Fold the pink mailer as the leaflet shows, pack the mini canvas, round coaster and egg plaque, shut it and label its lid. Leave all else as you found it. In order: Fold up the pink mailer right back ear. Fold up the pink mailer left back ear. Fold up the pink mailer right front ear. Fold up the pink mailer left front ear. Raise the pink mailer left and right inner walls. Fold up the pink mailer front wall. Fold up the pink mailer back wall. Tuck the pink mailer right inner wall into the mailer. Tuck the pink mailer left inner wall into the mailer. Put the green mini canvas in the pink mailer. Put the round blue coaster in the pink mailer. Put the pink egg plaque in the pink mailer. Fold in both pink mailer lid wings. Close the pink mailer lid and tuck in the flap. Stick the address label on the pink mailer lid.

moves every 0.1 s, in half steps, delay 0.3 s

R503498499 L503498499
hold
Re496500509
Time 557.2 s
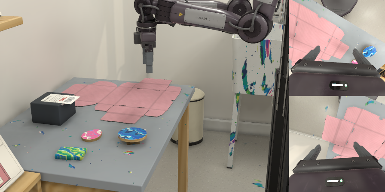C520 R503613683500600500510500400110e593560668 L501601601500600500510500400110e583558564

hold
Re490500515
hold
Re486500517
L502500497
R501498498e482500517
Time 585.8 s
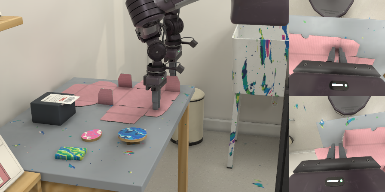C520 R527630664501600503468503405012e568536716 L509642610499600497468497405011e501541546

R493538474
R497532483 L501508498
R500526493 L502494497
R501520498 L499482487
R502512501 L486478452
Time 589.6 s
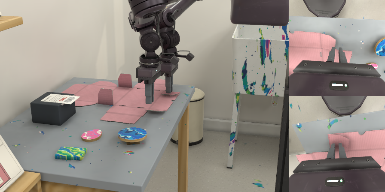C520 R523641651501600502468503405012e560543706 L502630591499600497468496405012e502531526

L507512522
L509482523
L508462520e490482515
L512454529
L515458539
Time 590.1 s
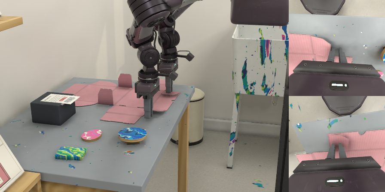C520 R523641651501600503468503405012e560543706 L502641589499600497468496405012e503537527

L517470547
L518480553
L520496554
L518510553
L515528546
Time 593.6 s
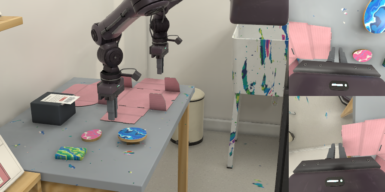C520 R516637704500600500467500405012e577529723 L471637576500600500468500405012e503528521

hold
R501510498 L503508499
R501526498 L506524499500498500500
R501532498500498500500 L506530499
R501526498 L503524499
R499512494 L504512505
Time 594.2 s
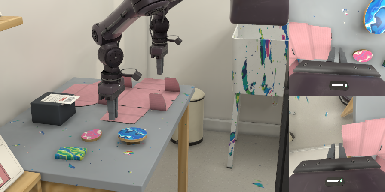C520 R516638705500600500467500405012e577529723 L472638576500600500468500405012e503529521

R497504483 L508502517
R494492480 L510494518
R499478487 L506482509
R495464485 L506468513
R496456481e498480503 L507458519
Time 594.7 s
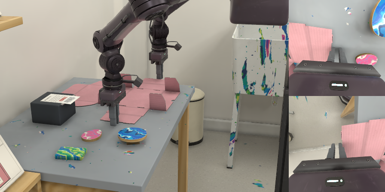C520 R515643704500600500468500405012e574533721 L473643577500600500468500405012e503532523

R494454477e490476501 L509454523
R491458470e491484499 L512456529
R490464465e491492496 L511464534
R490472465e486494493 L514472538
R493482471 L511480531
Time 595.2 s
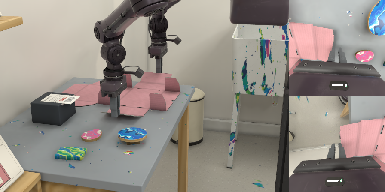C520 R514635701501600501468501405011e574528722 L474635579500600499469499405011e503529522

R495492482
R502506501 L500508500
R508520520 L495522482
R512530529 L493532471
R512536529 L494538470
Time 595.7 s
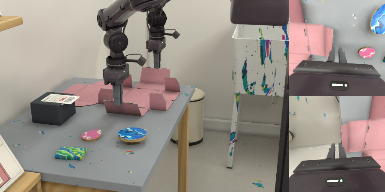C520 R512628694501600501468501405011e572526721 L476628586500600499469499405011e501527525

R511526527 L493524471
R512500525 L494498470
R512484522 L495484475
L499488487
hold
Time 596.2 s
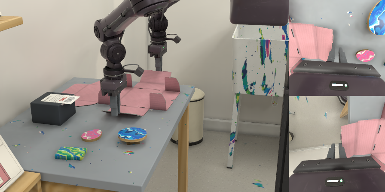C520 R514635702500600500468500405012e575529722 L473635579500600500468500405012e503529522

hold
hold
R502530501 L501532503
R502554501 L502558508e492522531
R498542492 L505544515
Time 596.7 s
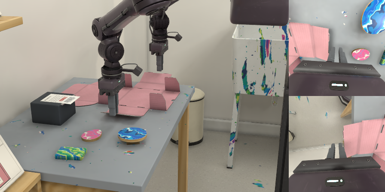C520 R515633704500600500468500405012e577528723 L472633576500600500468500405012e504528519

R493510481 L507508522
R494480480 L510480518
R497462479e491482499 L509464515
R495460475 L508460520
R494464472 L511464527
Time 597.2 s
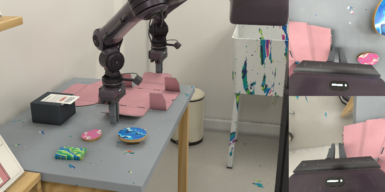C520 R514641703500600500468500405012e575532721 L473641579500600500468500405012e503531524

R489470466 L513470535
R487476461 L514476538
R487488458 L516488541
R487496458 L516496544
R489490459 L515490539
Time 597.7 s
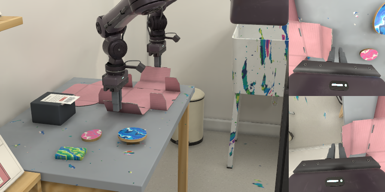C520 R512632696500600500468500405012e573528721 L475632586500600500468500405012e501528526

R489476462 L515478536
R487468458 L517468540
R486466452e472488481 L518466543
R486470448e468486479 L519470548
R485478447 L520478554e491494547
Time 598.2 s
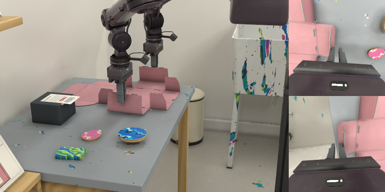C520 R509628685500600500468500405012e568528718 L479628597500600500468500405012e499529532

R483488446 L520488554e492496552
R482496443 L519496555
R484506444 L520508556
R483512449 L519514551
R490510467 L512510529
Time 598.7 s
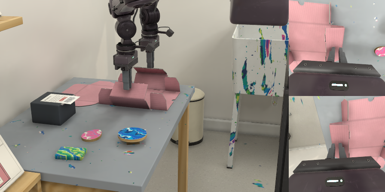C520 R504621672500600500468500405012e559526712 L483622610500600500468500405012e497527543

hold
L504500498
hold
hold
hold
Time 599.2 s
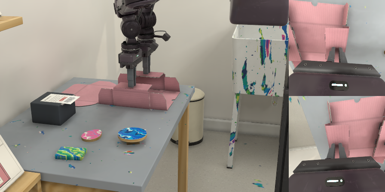C520 R500623661500600500468500405012e553528705 L487623621500600500468500405012e497529552

R511492527 L493492471
R520486554 L484486444
R523492563 L481490435
R524502561 L480500436e503490452
R524514559 L482512440e505496460
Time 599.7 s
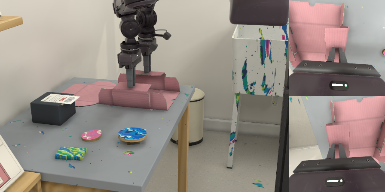C520 R502622666500600500468500405012e555528707 L485622616500600500468500405012e497529550

R523518556 L481518445e507500459
R522508558 L482508440e507496459
R522486558 L482486440
R517452547e532472524 L486452452
R512428529500496500516e522464517 L495430468500504500522
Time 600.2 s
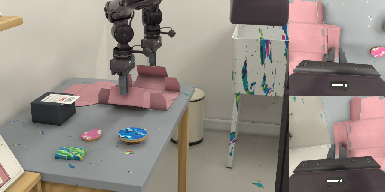C520 R508624682500600500468500405012e565527716 L480624600500600500468500405012e498527535

R504438505500472500500e499456504 L510440485499522502500e502458487
R498460484500448500533e484460495 L528466497500542500540e498464499
R491472473500438500500e472460484 L534478503500552500540e496482502
R488478463500436500540e465460477 L536482507500554500540e496486502
R482488450500436500531e456474469 L539488514499556502540
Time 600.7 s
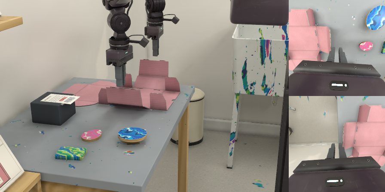C520 R510611690500600500483500402012e573519722 L479612591500600500457500410012e500519525

R480500436500436500534 L543496521499560504540
R477506433502436501500 L542502527499560504528
R474508430500436500521 L541506532499560504526e489494536
R475516429500436500500 L542510535499560504500
R477526430500436500508 L540512534499560504510
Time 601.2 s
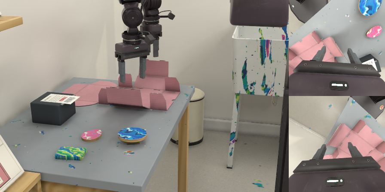C520 R505608677500600500543500410079e563511716 L489609595498600500416498445079e500515526

R478556431500442500500 L541518532499560504500
R479582434499450502500 L541528532498558506500
R482602440499458502500 L541554529498558506500
R484600451499466502500 L536570529498556503500e493528548
R491562473501480503500 L522548517498534503500
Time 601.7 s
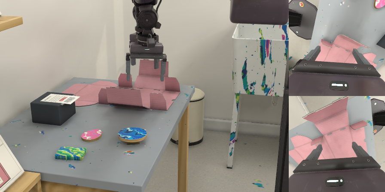C520 R498618657501600500586499449100e549513702 L500613604494600502400494500108e498515534

hold
L504498501
hold
L503498499
R502500501
